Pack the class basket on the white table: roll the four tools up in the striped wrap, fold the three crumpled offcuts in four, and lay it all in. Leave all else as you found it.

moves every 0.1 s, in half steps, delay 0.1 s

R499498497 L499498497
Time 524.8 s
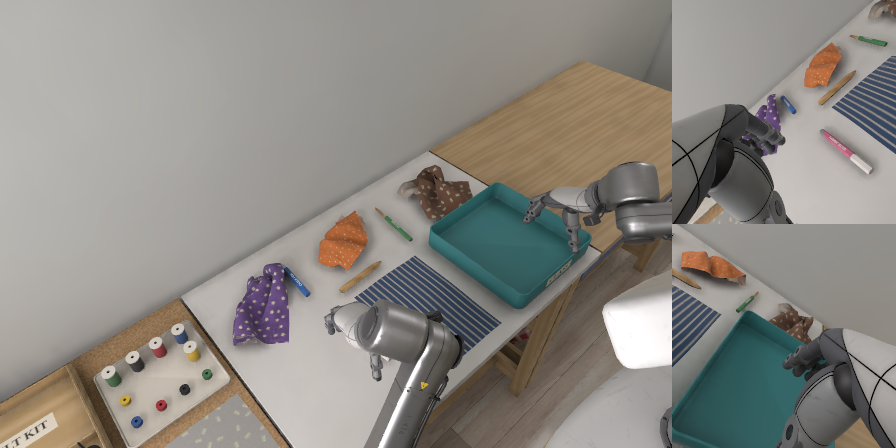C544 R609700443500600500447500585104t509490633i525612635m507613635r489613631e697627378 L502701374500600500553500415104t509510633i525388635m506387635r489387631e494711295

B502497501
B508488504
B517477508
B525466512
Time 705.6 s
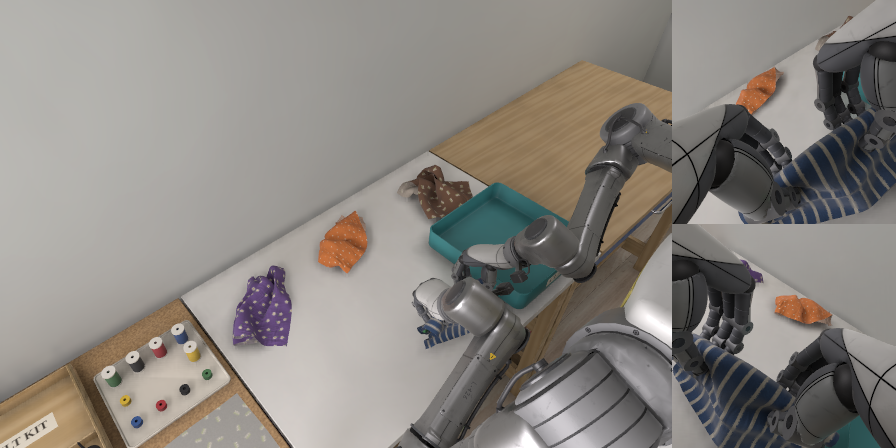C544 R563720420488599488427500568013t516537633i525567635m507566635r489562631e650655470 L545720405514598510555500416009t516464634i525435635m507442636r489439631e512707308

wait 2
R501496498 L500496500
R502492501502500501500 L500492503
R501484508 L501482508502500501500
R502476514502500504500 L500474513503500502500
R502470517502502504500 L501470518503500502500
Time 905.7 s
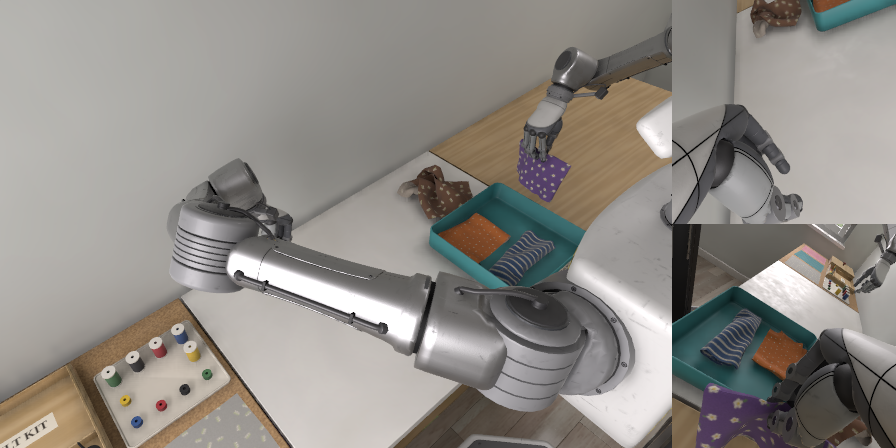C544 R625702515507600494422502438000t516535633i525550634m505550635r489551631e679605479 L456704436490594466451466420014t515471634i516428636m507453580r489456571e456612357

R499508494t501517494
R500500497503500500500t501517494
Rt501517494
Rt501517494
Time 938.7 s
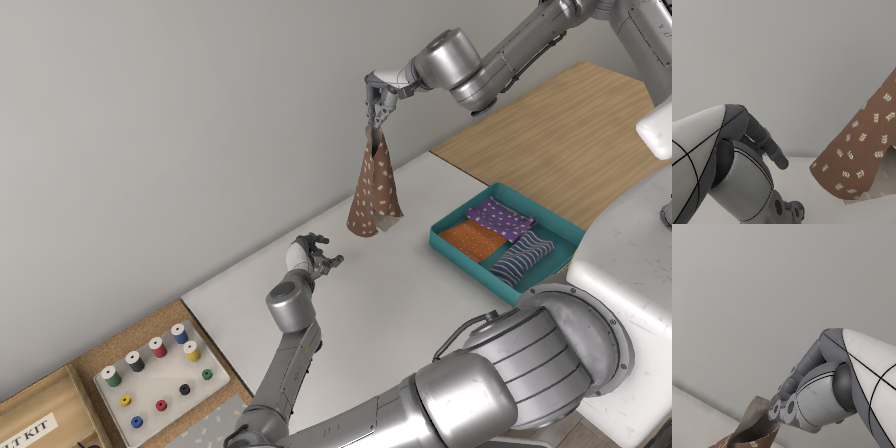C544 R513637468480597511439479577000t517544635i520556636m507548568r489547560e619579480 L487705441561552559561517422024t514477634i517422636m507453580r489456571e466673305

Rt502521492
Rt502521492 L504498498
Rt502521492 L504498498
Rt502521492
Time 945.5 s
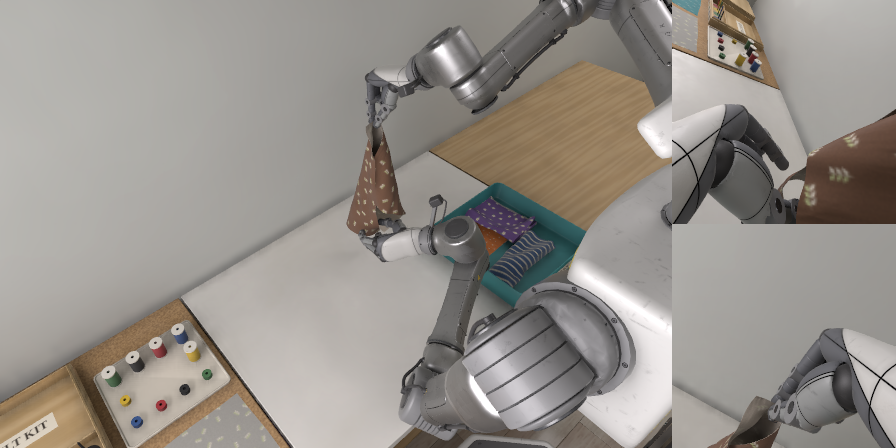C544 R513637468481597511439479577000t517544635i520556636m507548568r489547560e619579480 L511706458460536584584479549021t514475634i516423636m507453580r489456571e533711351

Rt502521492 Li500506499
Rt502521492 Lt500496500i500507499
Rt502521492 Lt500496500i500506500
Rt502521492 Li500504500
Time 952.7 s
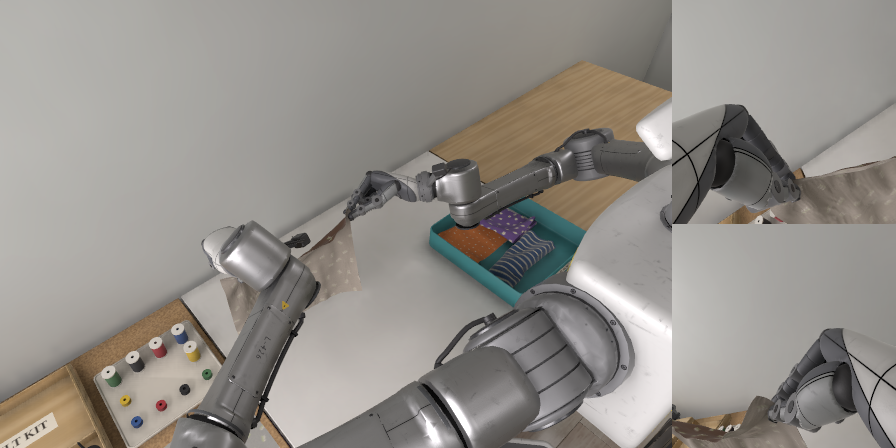C544 R500674438424534444438491578000t517544636i520556636m507548568r489547560e635671475 L446670396490598514562518423000t517460636i518445636m507452568r489454561e459635280

Rt503521492 Lt503477491
Rt503521492 Lt503477491
Rt503521492 Lt503477491
Rt503521492 L504498501t503477492
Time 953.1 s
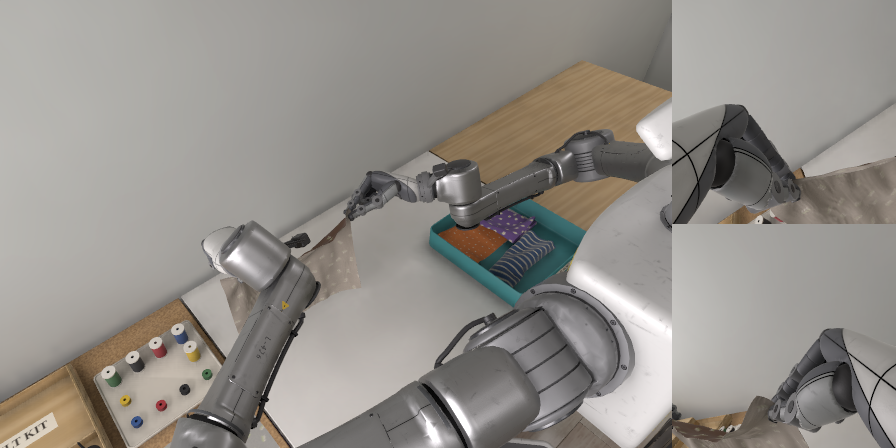C544 R500674438424534444438491578000t517544636i520556636m507548568r489547560e635671475 L446670396490598514562518423000t517460636i518445636m507452568r489454561e458635280

Rt503521492 L506496502t503477492
Rt503521492 Lt503477492
Rt503521492 Lt503477492
Rt503521492 Lt503477492
Rt503521492 Lt503477492
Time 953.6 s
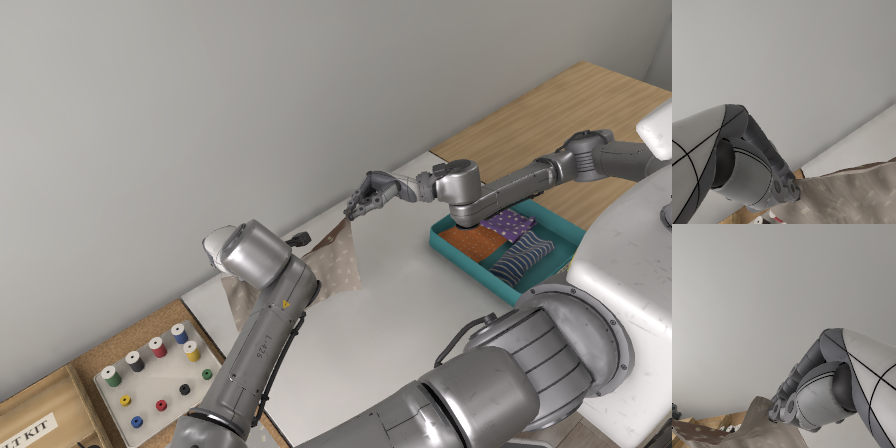C544 R500674438424534444438491578000t517544636i520556636m507548568r489547560e635671475 L447669396490598514562518423000t517460636i518445636m507452568r489454561e458635281

Rt503521492 Lt503477491
Rt503521492 Lt503477491
R504500498t503521492 L505500497t503477492
R507502495t503521492 L508502493t503477492
R514506488501500498500t503521492 L513506487497500500500t503477492
R522512479t503521492 L519512476t503477492
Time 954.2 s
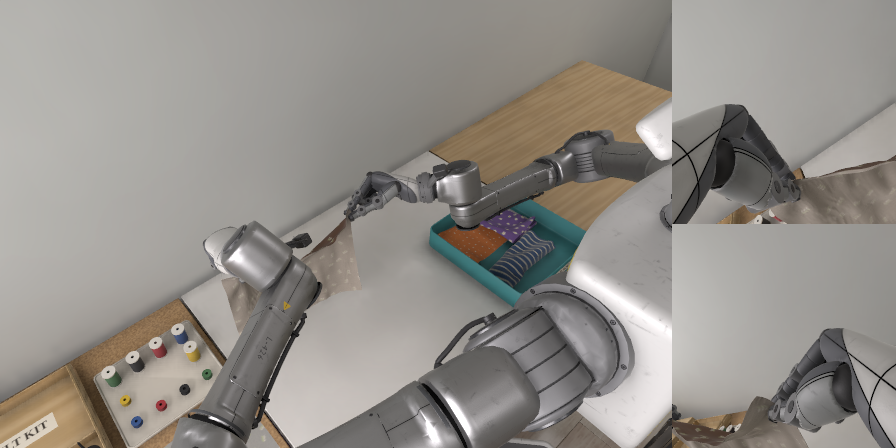C544 R500674438424534444438492578000t517544636i520556636m507548568r489547560e636672474 L447670395490598514562518423000t517460636i518445636m507452568r489454561e459635280

R528518471500500497500t503521492 L525518469497502498500t503477492
R532522466501500496500t503521492e516510492 L529522464t503477492
R529524470t503521492e513510493 L526524470497500498500t503477491
R522528479500500497500t503521492e513518487 L519528476t503477491
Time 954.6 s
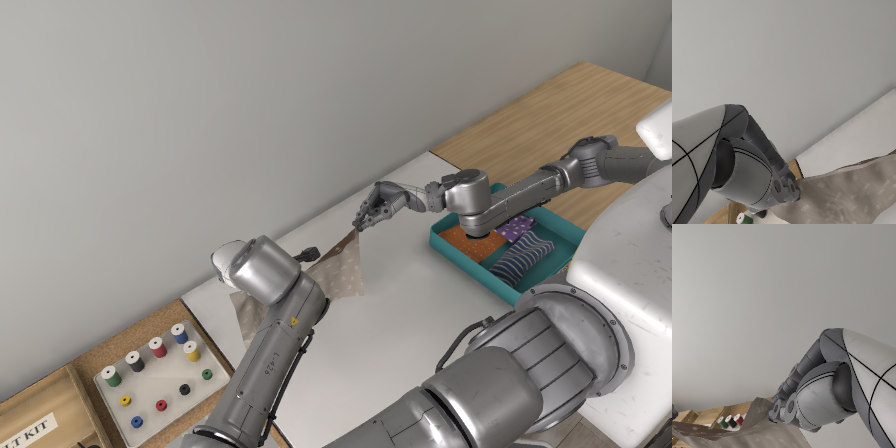C544 R506679431425537445438492578000t517544636i520556636m507548568r489547560e640675472 L453675388491599512561515423000t517459636i518445636m507452568r489454561e462634274

R512530489t503521492e510522485 L512530489t503477491
R505530497t503521492 L504532498t503477492
R499532504501498498500t503521492 L499530504t503477492
R494530511503500500500t503521492 L495528509502500501500t503477492
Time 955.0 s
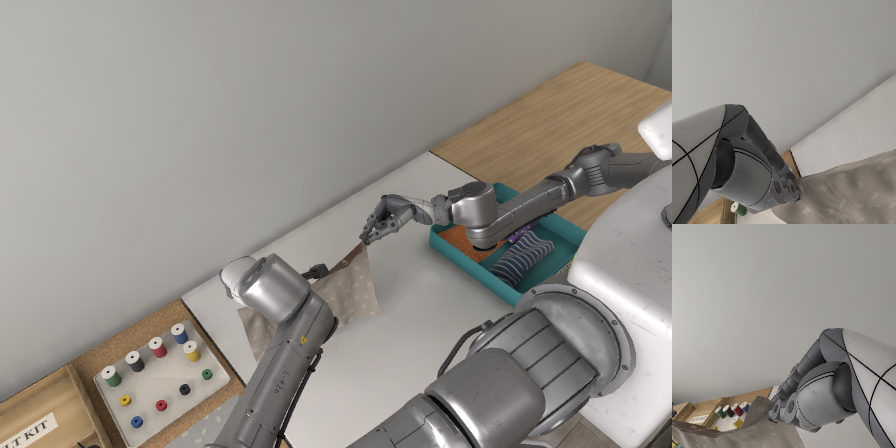C544 R507685430426537444438493578000t517544636i520556636m507548568r489547560e641679469 L453681387492599511562514423000t517460636i518445636m507452568r489454561e463638273

R492524514503500500500t503521492 L492526514t503477492
R489520517504500498500t503521492 L489522517503500502500t503477492
R485518522505500497500t503521492 L487518520505500504500t503477492
R484518523507502498500t503521492 L485518522505500504500t503477491
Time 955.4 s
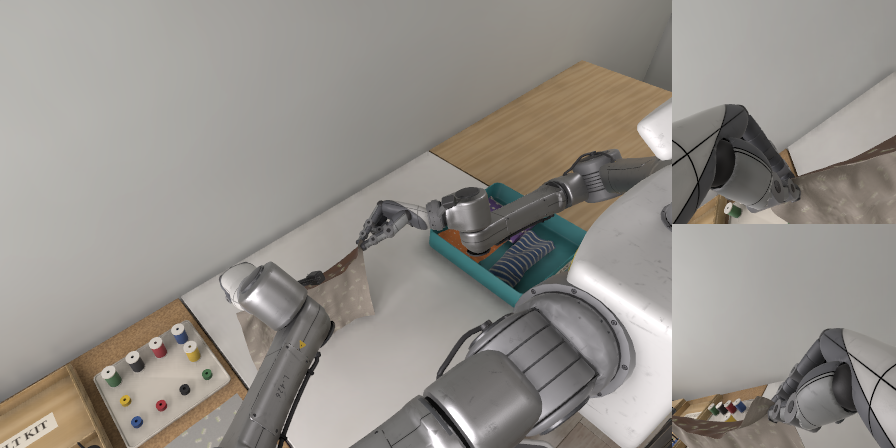C544 R504691434427540445438492578000t517544635i520556636m507548568r489547560e640680468 L450687391490599514561517423000t517459636i518445636m507452568r489454561e463645275

R485518522506502499500t503521492e485496503 L485518522505500504500t503477491
R485518522504502498500t503521492e485494506 L485518522505500504500t503477491
R485518522505500497500t503521492e483494505 L485518522505500504500t503477492
R485518522505500497500t503521492 L487518520505500504500t503477492
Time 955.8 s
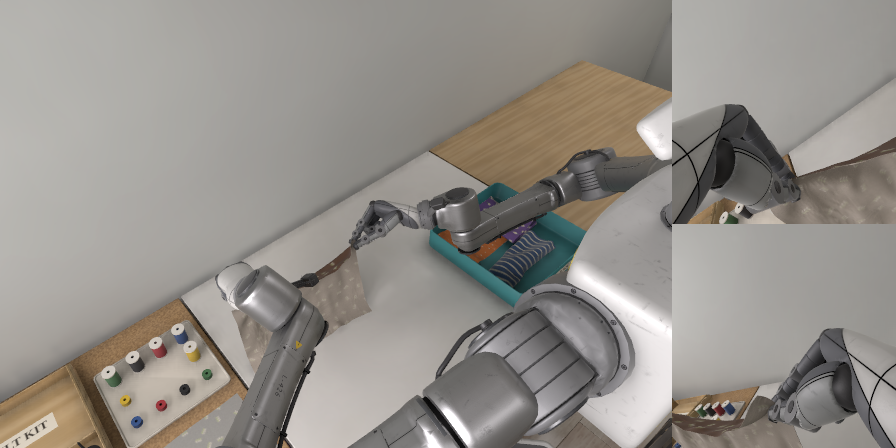C544 R501695438427543447438490578000t517544635i520556636m507548568r489547560e637680469 L447691395488598516561520423000t517460636i518445636m507452568r489454561e464652279

R485518522507502495500t503521492 L487518520506500505500t503477492
R485518522508502496500t503521492 L487520520506500505500t503477492
R485516522507502498500t503521492 L487520520505500504500t503477492
R485518522505502497500t503521492 L485518522503500505500t503477491
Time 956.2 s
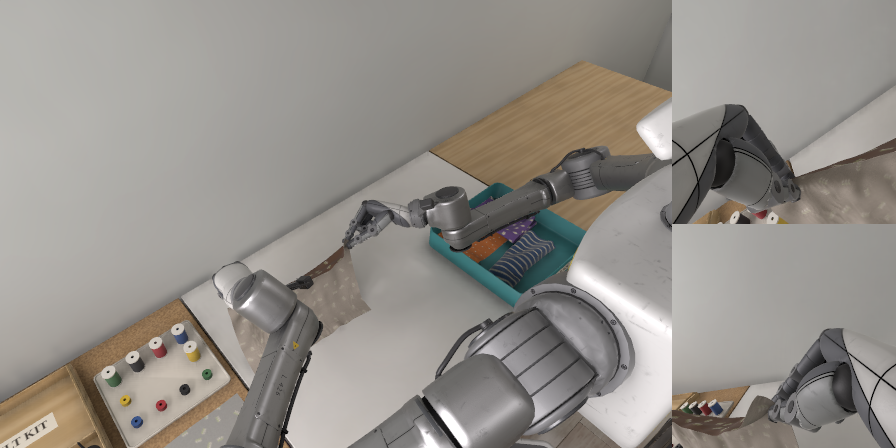C544 R497700444428548450439488578000t517544635i520556636m507549568r489547560e634679469 L443696400486597520560525424000t517460636i518445636m507452568r489454561e465658282

R485518522507500495500t503521492 L485520522503500505500t503477491
R484518520507500495500t503521492 L485520522506500505500t503477491
R485518522505502497500t503521492 L487518520t503477492
R487518520507502498500t503521492e480494502 L488518518505500504500t503477492
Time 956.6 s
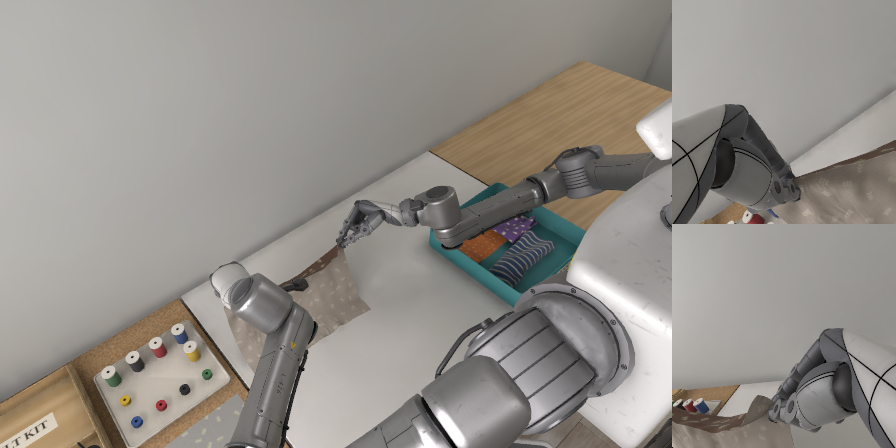C544 R493704448429552452438487578000t517544635i520556636m507549568r489547560e630679469 L440701405483596522560528425000t517460636i518445636m507452568r489454561e466664286

R488516518508502496500t503521492e479492504 L488518518505500504500t503477492
R486516517507502495500t503521492e479494501 L488520518505500504500t503477492
R486518517507502495500t503521492e478496498 L487518520t503477491
R487518520508500496500t503521492e478496498 L488518518503500502500t503477491
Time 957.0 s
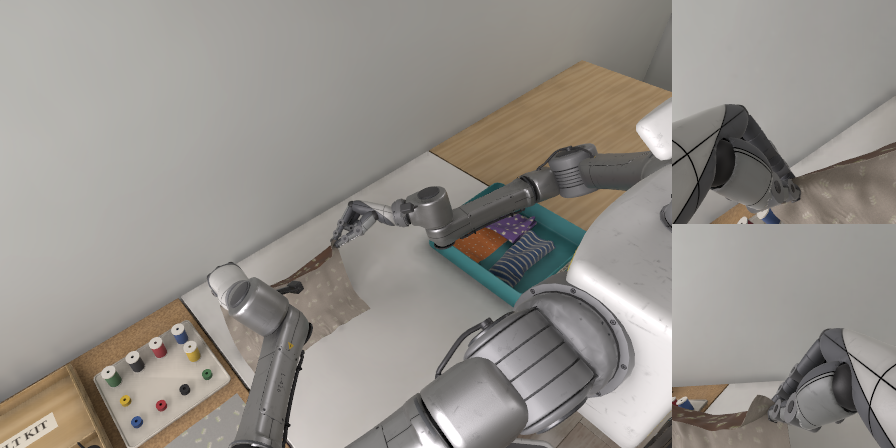C544 R490709452430556456439485578000t517544635i520556636m507549568r489547560e626677469 L436705409481595525559531425000t517460636i518445636m507452568r489454561e468669289

R488518518508500496500t503521492e480498499 L489518517503498502500t503477491
R490516515505502497500t503521492e481498498 L490516515503498502500t503477492
R494510511502502497500t503521492e486498499 L493510512503500502500t503477492
R497504508t503521492e488500498 L498504506t503477492
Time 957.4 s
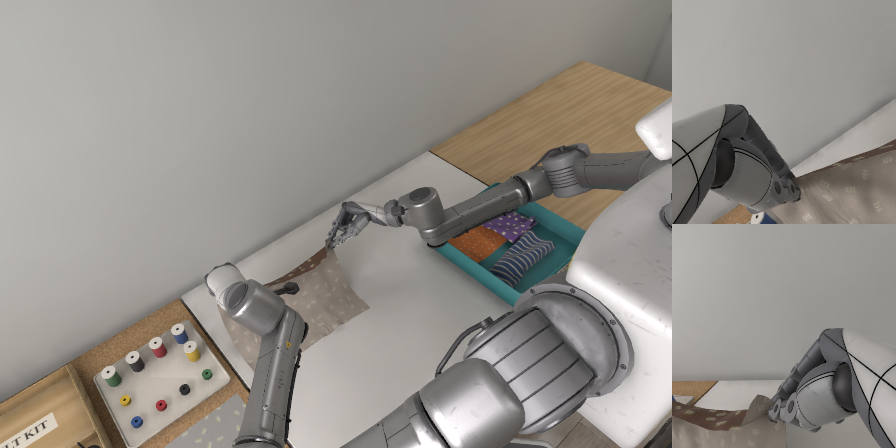C544 R487713456431560459439483577000t517544635i520556636m507549568r489547560e623677469 L433709413480594527559533426000t517460636i518445636m507452568r489454561e469673292

R500502503503500500500t503521492e493500499 L502502501t503477492
Rt503521492 Lt503477492
Rt503521492 Lt503477491
Rt503521492 Lt503477491
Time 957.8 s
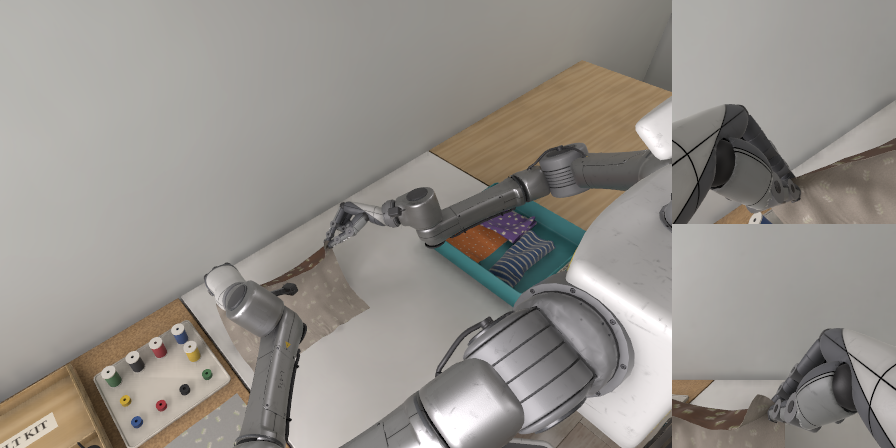C544 R486713456432561460439482577000t517544635i520556636m507548568r489547560e622677469 L433710413479594527559534426000t517460636i518445636m507452568r489454561e469673293

Rt503521492 Lt503477491
Rt503521492 Lt503477492
Rt503521492 Lt503477492
Rt503521492 L501498498t503477492
R505498497500496500500t503521492 L502500497502500501500t503477492
R506500492501490498500t503521492 L507502491t503477492
R508504486501484498500t503521492 L512504484503500502500t503477491
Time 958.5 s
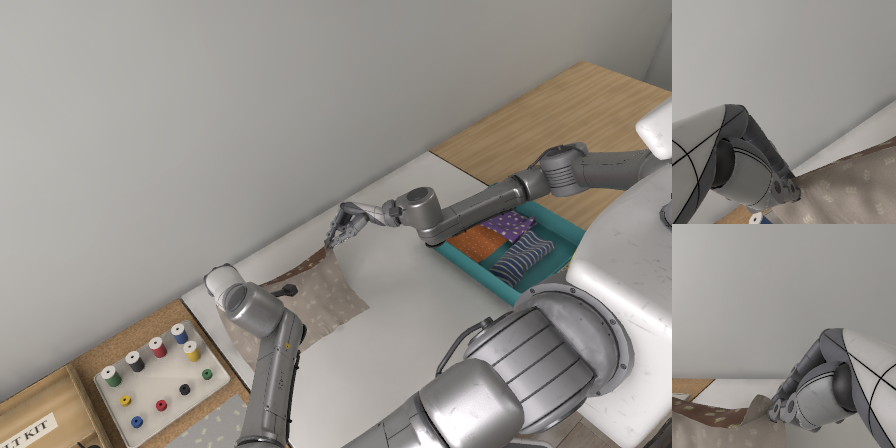C544 R487714456433561458436482575000t517544635i520556636m507548568r489547560e622676470 L433710413479594528558535427000t517460636i518445636m507452568r489454561e470674292

R512506482502480497500t503521492 L513508480505500504500t503477491
R515508478504476498500t503521492 L513512477506500505500t503477491
R515508478505474497500t503521492 L514512476506500505500t503477492e520514475
R515510478504472495500t503521492 L516512474505500504500t503477492e521514476
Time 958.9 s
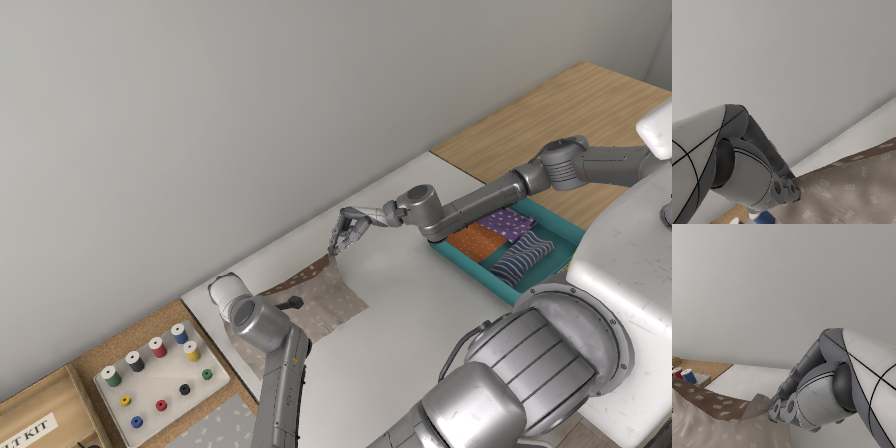C544 R489716451442564449424482563000t517544635i520556636m507548568r489547560e622672472 L435713408476592531557539428000t517460636i518445636m507452568r489454561e474677286

R513508477504472495500t503521492 L516512474505500504500t503477492e524516476
R512508479507472495500t503521492 L516512477506500505500t503477492e527520478
R513508480508474496500t503521492 L516512477505500507500t503477491
R512506482511474496500t503521492 L515512478503500505500t503477491
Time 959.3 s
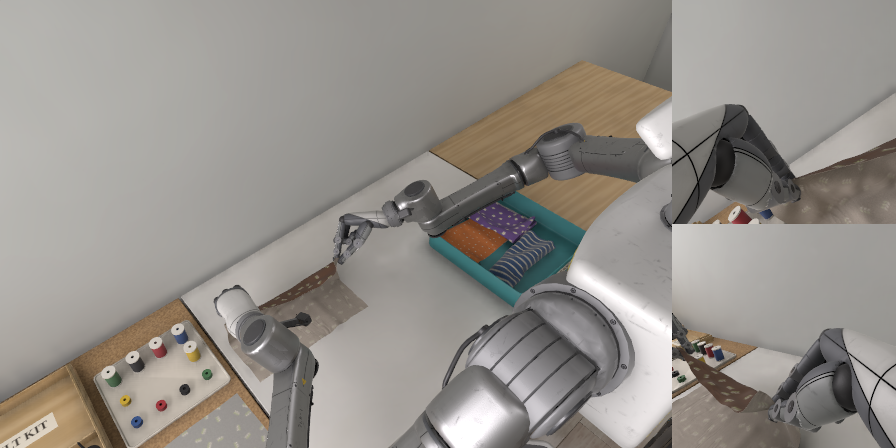C544 R492719445457569442412482544000t517544635i520556636m507549568r489547560e620667475 L438716402473590535556544430000t517460636i518445636m507452568r489454561e480680280

R511508480511474496500t503521492 L513512480505500504500t503477491
R509508482511474496500t503521492 L513512480505500504500t503477492
R511508480511474496500t503521492 L513514480505500504500t503477492
R511508480514476496500t503521492 L513512480505500504500t503477492
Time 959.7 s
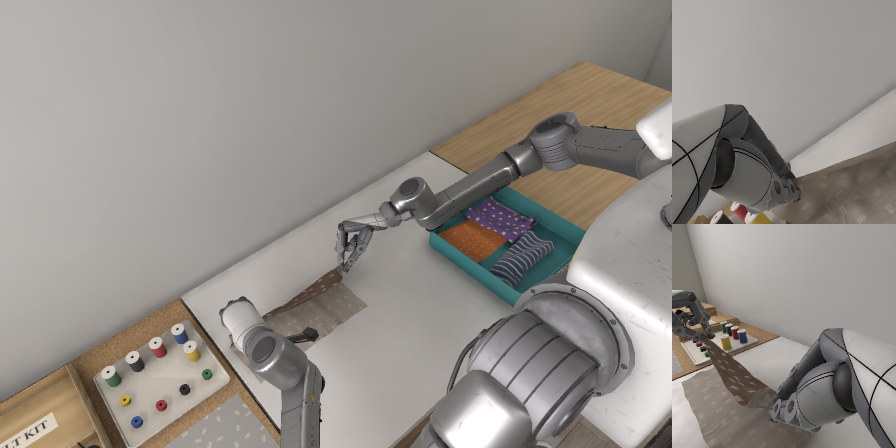C544 R494721442469574441406482527000t517544635i520556636m507549568r489547560e615661477 L440718399471588537555548431000t517460636i518445636m507452568r489454561e486684276

R511508480514476496500t503521492 L513514480505500504500t503477492
R509508482512476497500t503521492 L515514481505500504500t503477491
R508508483514476498500t503521492 L514514483505500504500t503477491
R511510483516476500500t503521492 L512514484t503477491
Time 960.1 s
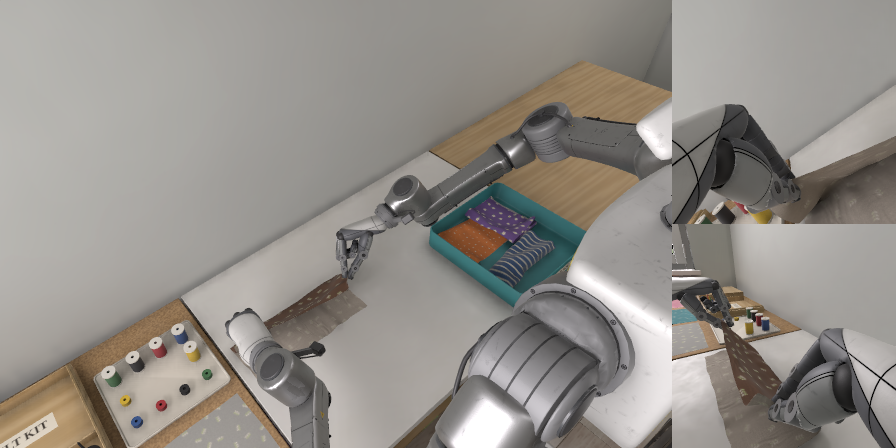C544 R496724438482581445402482506000t517544635i520556636m507549568r489547560e610656478 L443722395469586541553551433000t517460636i518445636m507452568r489454561e494689273

R511508483517478501500t503521492 L512516484503500502500t503477492
R511510483517478501500t503521492 L512514484503500502500t503477492
R510508485516478500500t502521492 L512514484503500502500t503477492
R508508486513480500500t503521492 L512512489503500502500t503477492
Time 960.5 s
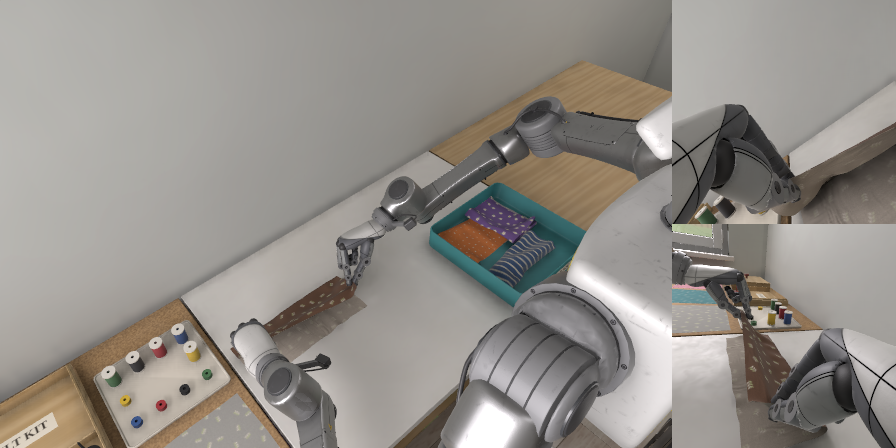C544 R498726435488587452402482490000t517544635i520556636m507549568r489547560e605652478 L445725392467585542553553434000t517460636i518445636m507452568r489454561e500692270

R507506488510486500500t503521492 L510508490t503477491
R505502494506492499500t503521492 L507502495502500501500t503477491
R504500498503496500500t503521492 L504500498t503477491
Rt503521492 Lt503477492
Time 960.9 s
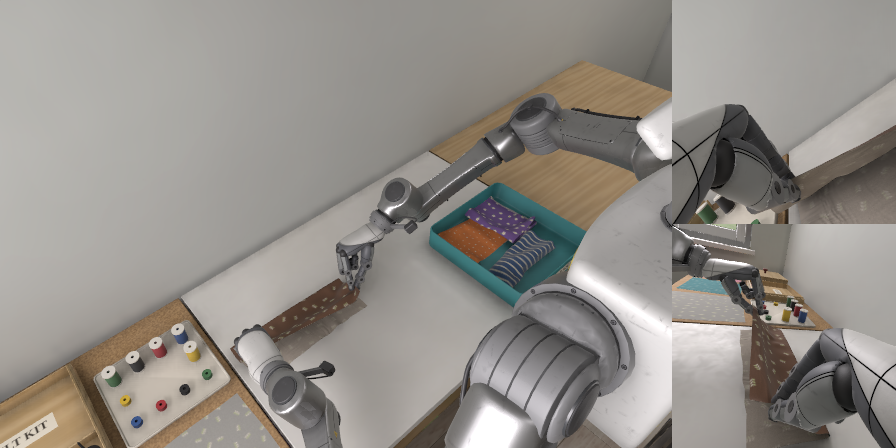C544 R499727434492589456403483482000t517544635i520556636m507549568r489547560e603651478 L446727391467584543552554434000t517460636i518445636m507452568r489454561e504694270

Rt503521492 Lt503477492
Rt502521492 Lt503477492
Rt502521492 Lt503477492
Rt503521492 L504500498t503477491
R501500498503498500500t503521492 L504502498t503477491
R502504497506494499500t503521492 L504506495t503477491
R502510497509490502500t502521492 L505510494t503477492
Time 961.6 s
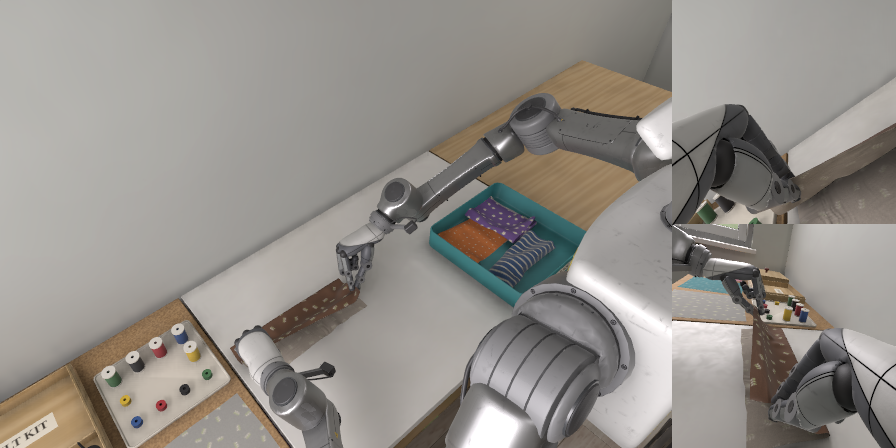C544 R499728433493590457403483480000t517544635i520556636m507549568r489547560e602650477 L446728390467584543552554434000t517460636i518445635m507452568r489454561e505695270

R500514497512488502500t502521492 L507516491498500499500t503476492
R500516497514488501500t503521492 L507518491t503476492
R497516498516486502500t503521492 L508520493498500499500t503477491e502502501
R498520496516486502500t503521492 L507522495497500498500t503477491e498502503
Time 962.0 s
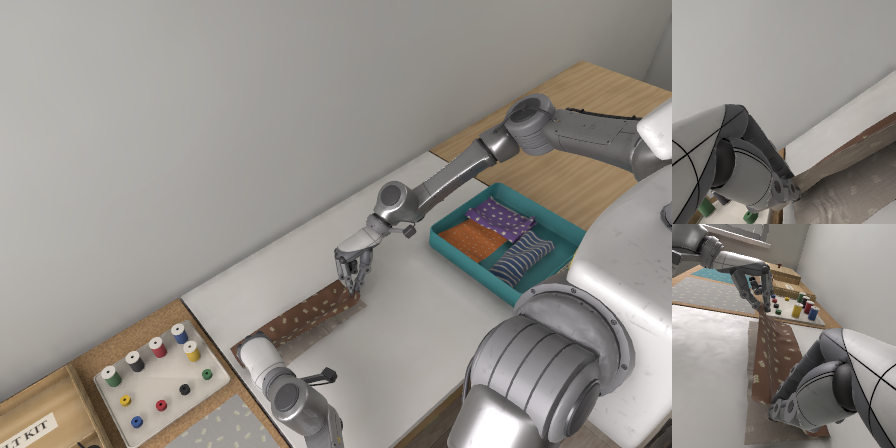C544 R499732433495593464406484471000t517544635i520556636m507549568r489547560e598650476 L447731389468585542553553434000t517460636i518445636m507452568r489454561e507695269

R497520498515486504500t503521492 L504522495497500498500t503477491e498502506
R497518500513488503500t503521492 L504520498497500498500t503477492
R498512499510492503500t503521492 L503514500t503477492
R500508500507494501500t503521492 L503508500498500499500t503477492
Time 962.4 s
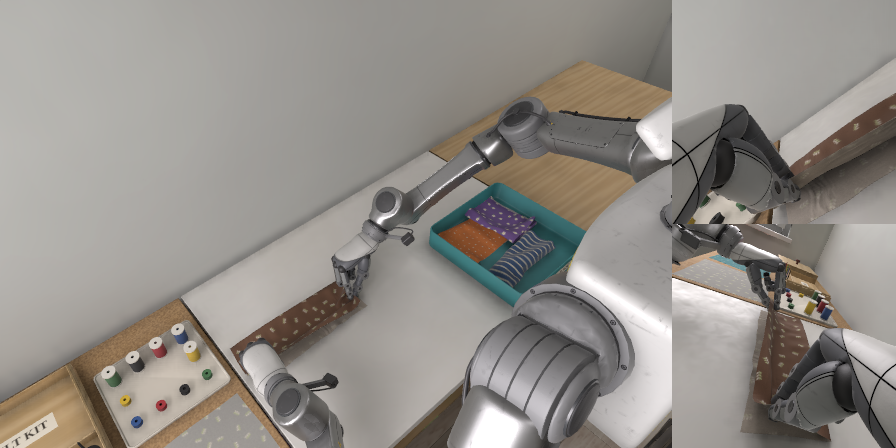C544 R497736433496596473409486461000t517544635i520556636m507549568r489547560e595651474 L447736388469586540554551433000t517460636i518445636m507452568r489454561e507696270

Rt502521492 L503502500t503477491
Rt502521492 Lt503477491
Rt502521492 Lt503477491
Rt502521492 Lt503477492
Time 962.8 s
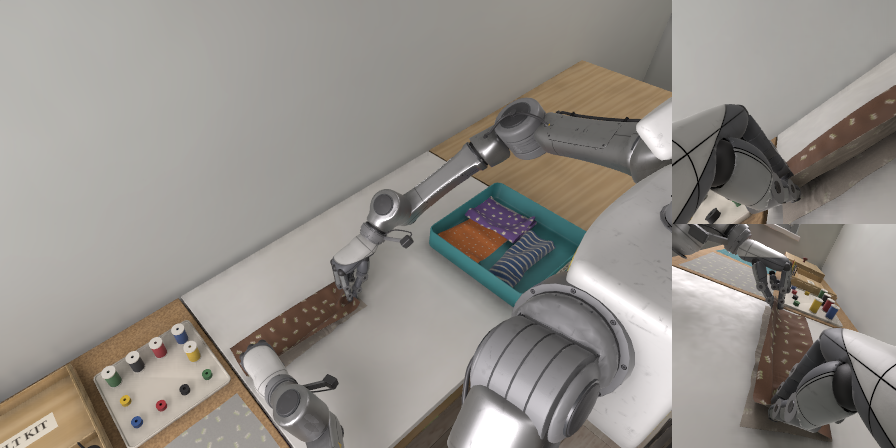C544 R497737433497597475410487459000t517544635i520556636m507549568r489547560e594651473 L447737388470586540554550432000t517460636i518445636m507452568r489454561e507696270

Rt503521492 Lt503477492
Rt502517493i501483493m500500501r500499501 Lt502480493i503516493m500500501
Rt500503497i499497497m500499506r500498505 L503496500t501493497i501502498m500501506r500501505
Rt498489499i497511500r500498507 L503494500t499506498i499488500r500500507
R504496501t498486499i498517500m500498509r500496508 L504494498t498511499i498484500m500502509r500502509
Rt498485500i498517500m500498505r500498507 L502494497t498514500i498483500m500500507r500502507
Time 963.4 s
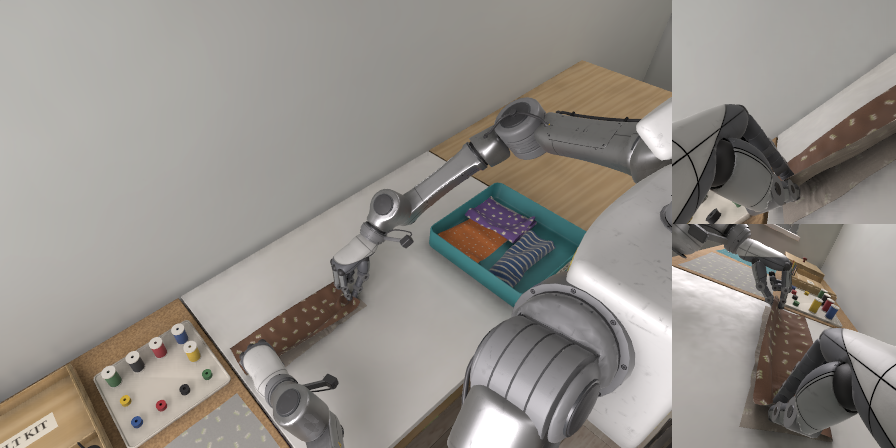C544 R497737434497597475410487459003t516537634i517564635m507547574r489544567e594651474 L447737388470586540554550433003t516463634i517436635m507453575r489455567e507696270

Rt499492500i499508500m500499504 Lt499508500i499491500m500500506r500502504
Rt500498500m500500502r500501502 L503494500t500502500i500498500
R503496500i500499500 L503494500i500501500
Rm500501502 L503494500
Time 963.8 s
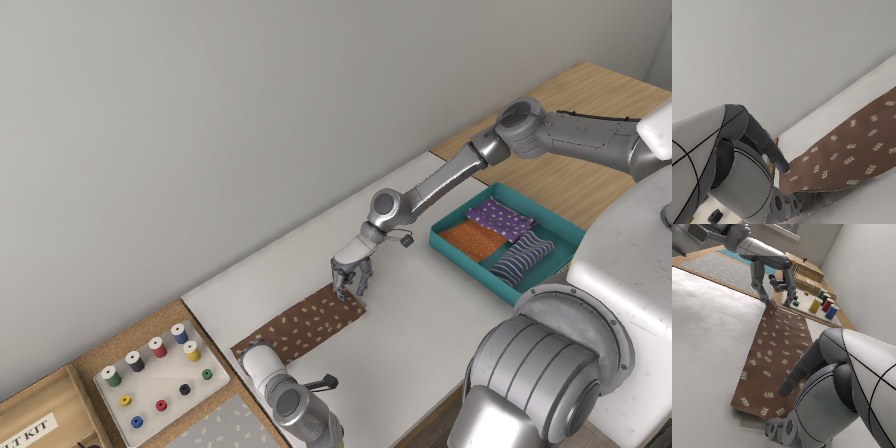C544 R497737434497597475410487459014t515529634i516573635m507546579r489543571e594650474 L448736388470586540554550433015t515471634i517427635m507453580r489457571e507695269

L504494498
R504498501
R508498503 L505496497
R512498504 L509498492
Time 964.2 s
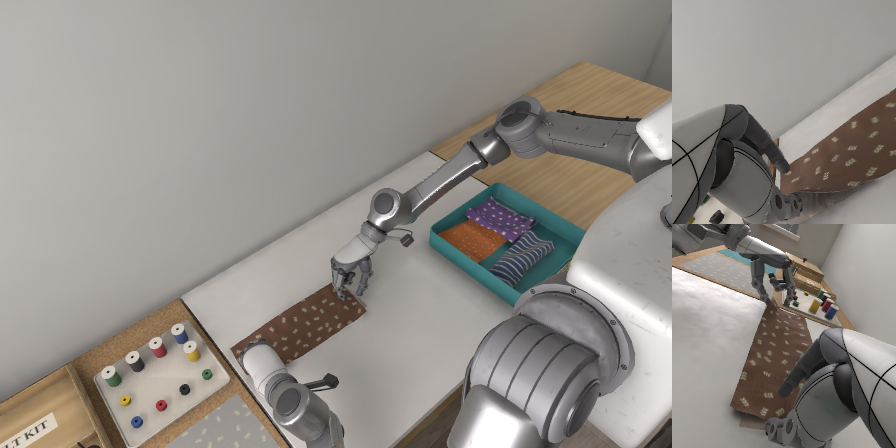C544 R498737434497597475410487459014t515530634i516572635m507547580r489544571e595650474 L448735387470586540554550433014t515471634i517428635m507453580r489457571e507695269

R517496508 L513498487
R520496511 L516496482
R520498513 L516496482
R521498512 L516498482
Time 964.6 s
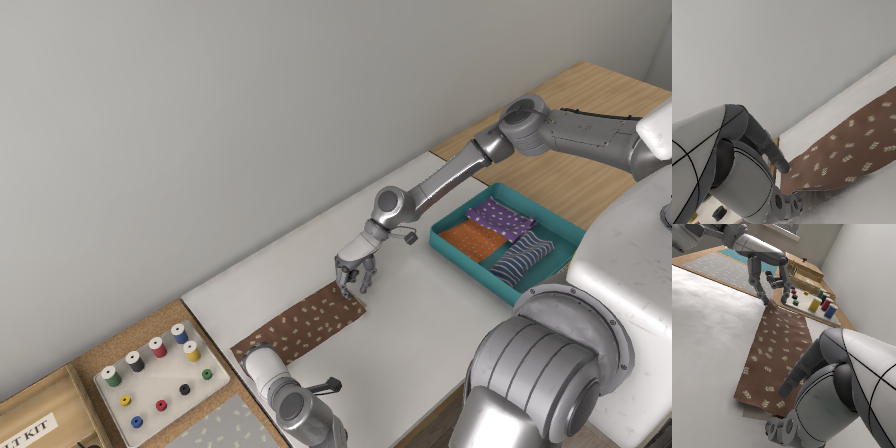C544 R501736436497597475410487459014t515530634i516572635m507547580r489544571e598650476 L450735384470586540554550433014t515471634i517428635m507453580r489457571e509694266

R522496515 L518496481
R518492512502498501500 L518488481497500500500
R514484511 L517482478494500498500
R509474507503496500500 L519470479494500495500
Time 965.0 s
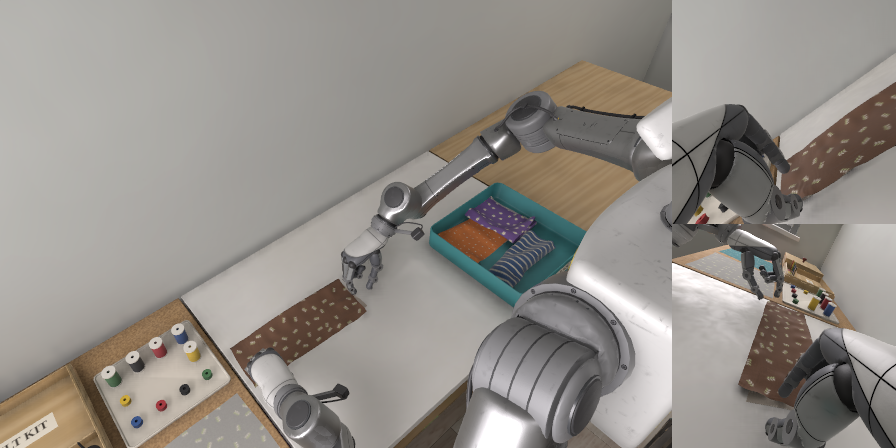C544 R504735439496597476410486458014t515530634i516572635m507547580r489544571e602648478 L453734381470587539554549432014t515471634i517428635m507453580r489457571e510692261

R505468507504494498500e497470508 L520462478492500494500
R499464504507492498500e489470504 L521456476491500493500
R494464501507490498500e482468501 L521454476491500493500
R485464493507490498500 L520448478491500493500
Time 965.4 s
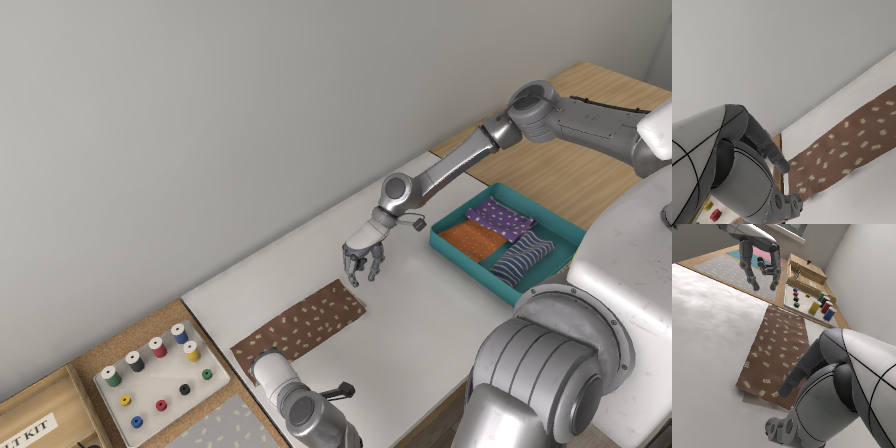C544 R504728440499598480412489453014t515530634i516572635m507547580r489544571e600641479 L458725375475591533557542429014t515471634i517428635m507453580r489457571e503681255

R474468484507488498500 L522442479491500493500e445430479
R463470479508488499500 L522438479489500491500e444424484
R460470476508486499500 L520436478489500491500e450424486
R460468476508486499500 L522436479491502493500e456424488
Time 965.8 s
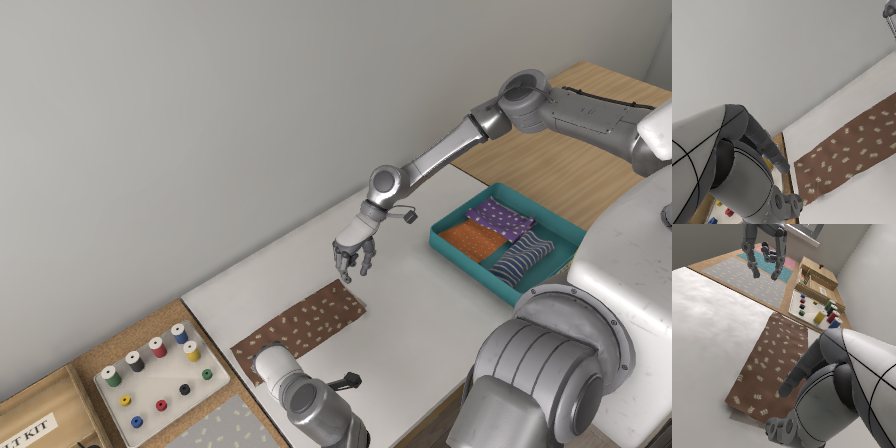C544 R497722436502599486417493444014t515530634i516572635m507547580r489544571e590634476 L462713370480594527559533426014t515471634i517428635m507453580r489457571e493666250

R462470477508488499500 L523438480489500494500
R471476482507490501500 L518450484491500495500
R482484488504494501500 L513466490495500496500
R491492495 L508482496
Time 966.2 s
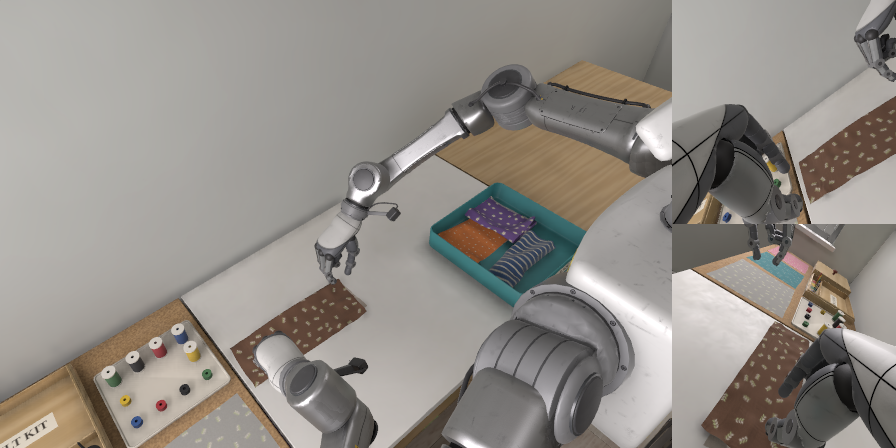C544 R490717433503600491421497438014t515530634i516572635m507547580r489544571e582630472 L465703366484596521560527425014t515470634i517428635m507453580r489457571e487653248

L504492498498500499500
hold
L503498500
hold
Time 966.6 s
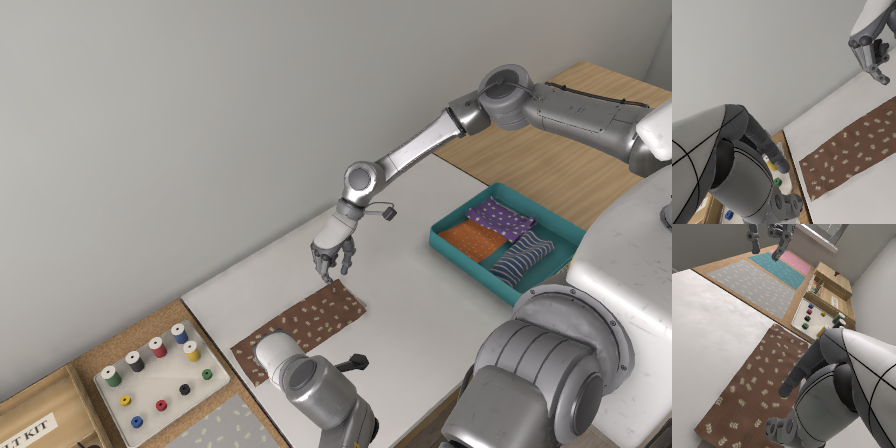C544 R490717433503600491421497438014t515530634i516572635m507547580r489544571e582630471 L466702366485597521560526424014t515470634i517428635m507453580r489457571e486652248

Rt500498501i500502501m499500502
Rt498489502i500513502m499499512r500499506
Rt496475502i503525502m498513536r499503530
Rt495468499i505532499m498546550r497533556
Rt496471497i504524498m500558540r496564552
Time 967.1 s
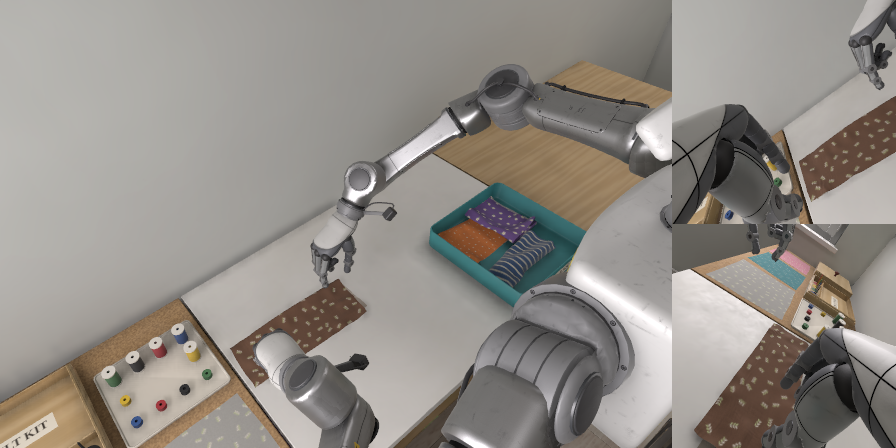C544 R490717433503600491421496438054t511508636i519597638m505559617r488546603e582630471 L466702366485597521560526424014t515470634i517428635m507453580r489457571e486652248

Ri506516497m501547518r499559529
Rm502525502r502535505
Rm501513500r503516498
Ri501501500r502509499
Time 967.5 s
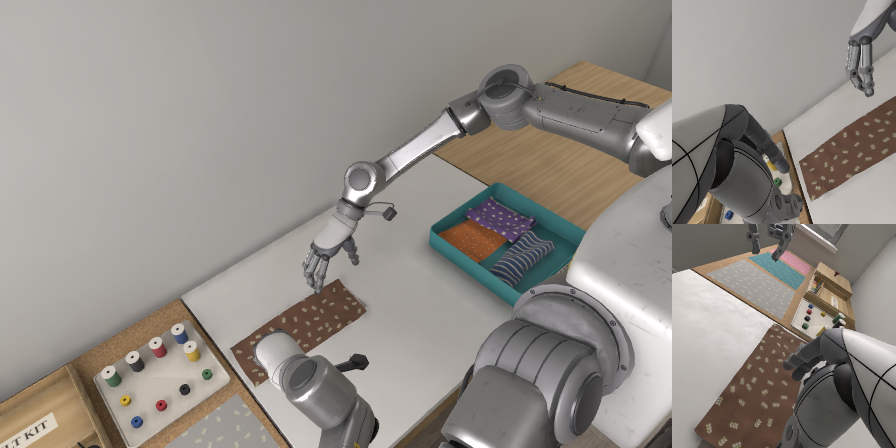C544 R490717433503600491421496438104t509490633i525612635m506609635r488607632e582630471 L466702366485597521560526424014t515470634i517428635m507453580r489457571e486652248

hold
Rt500502500i500498500m500499500r500501500
R501498498t501505501i500493501m500495501r500496500
R499500494t501508500i500491500m500491500r500492500
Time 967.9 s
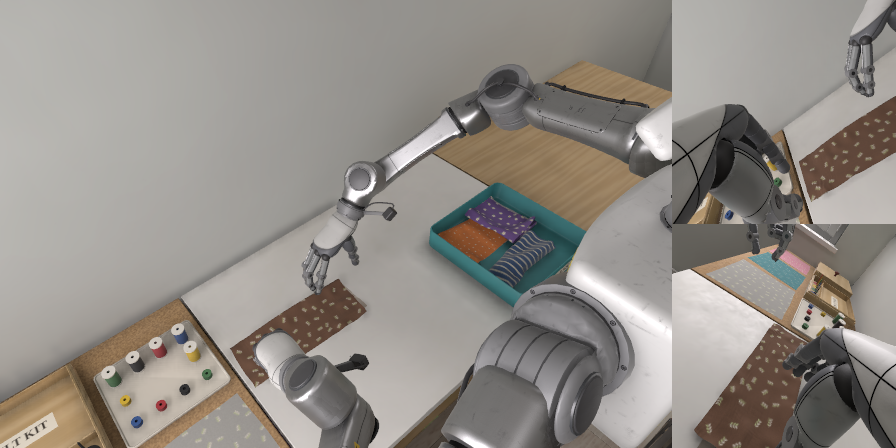C544 R489717433503600491421496438101t509493634i525609635m506611635r489612632e581630471 L466702366485597521560526424014t515470634i517428635m507453580r489457571e486652248

R492504488t502510500i500490500m500489500r500490500
R484508485t502511500i500490500m500489500r500489500
R478510480t502510500i500490500m500489500r500489500
R476510479t502510500i500489500m500489500r500489500
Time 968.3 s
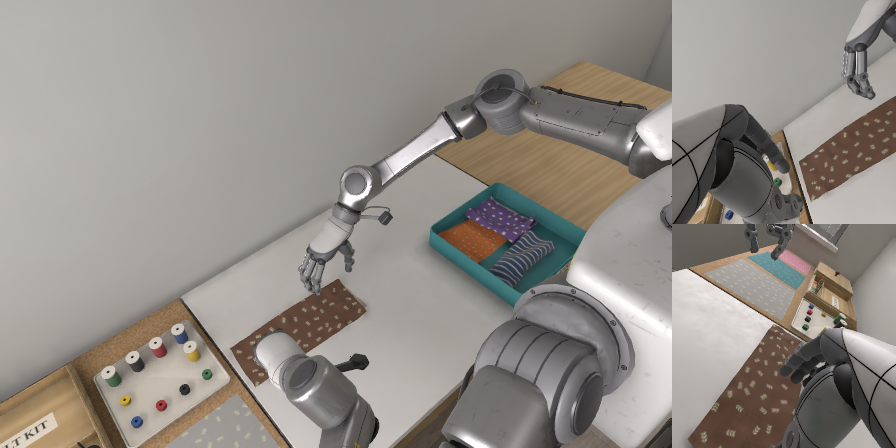C544 R486719430503600491421497438075t511505634i525596635m506597635r489598632e578632468 L466702366485597521560526424014t515470634i517428635m507453580r489457571e486652248

R477512477t502510500i500490500m500489500r500489500
R479512478t500505500i500498500m500499500r500494500
R477512477t500499500i500499500m500499500r499500500
R476510479t500501500i500498500m500498500r500499500
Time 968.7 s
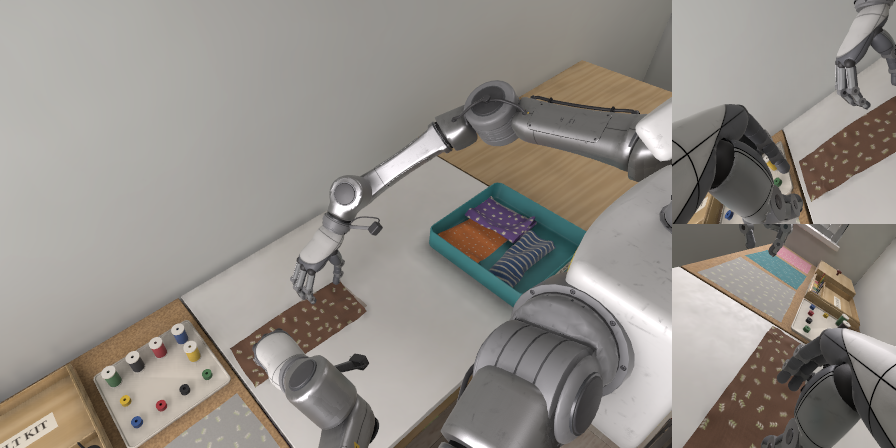C544 R480722425503600491421497438061t512513634i525589635m506590635r489589632e573636463 L466702366485597521560526424014t515470634i517428635m507453580r489457571e486652248

R476510479t500503500i500497500m500498500r500498500
R476512479t501511500i500494500m500497500
R477512477t500502500i500499500
R479512478t500504500i500497500m500497500
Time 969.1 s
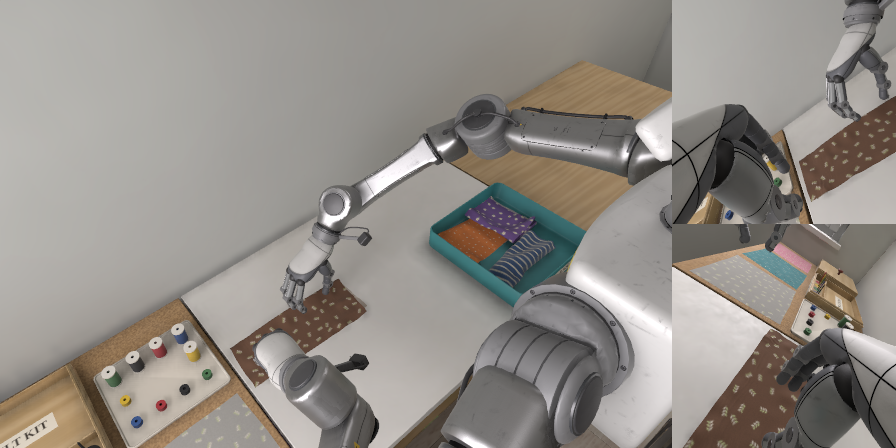C544 R475725420503600491421497438050t513519634i525584635m506587635r489587632e568640457 L466702366485597521560526424014t515470634i517428635m507453580r489457571e486652248

R479512481t499496500i500502500m500499500
R482514484
R487514487m500501500
R492516491t500499500
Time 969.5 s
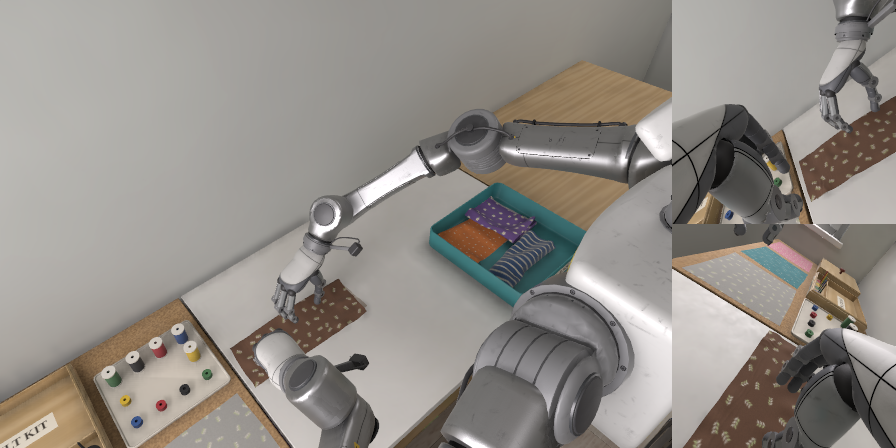C544 R470729417503600491421497438054t513515634i525586635m506586635r489587632e564644451 L465702366485597521560526424014t515470634i517428635m507453580r489457571e486652248

R495516491
R496518492
R493518492
R493516492
